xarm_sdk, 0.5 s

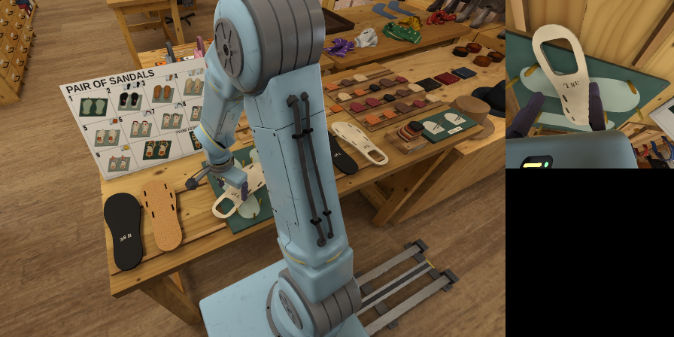R 430 48 46, 0 0 -100, 86 50 0, 72. Base. Camera 9 151 625, 58 -28 -77, -43 -90 0
arm.set_servo_cartesian([430.2, 48.0, 45.9, 179.8, -0.1, 120.2])
arm.set_gripper_position(850)
base.move(0.0, 0.0, 0.0)

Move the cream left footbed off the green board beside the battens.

arm.set_servo_cartesian([431.1, 46.7, 14.1, 179.9, -0.1, 120.2])
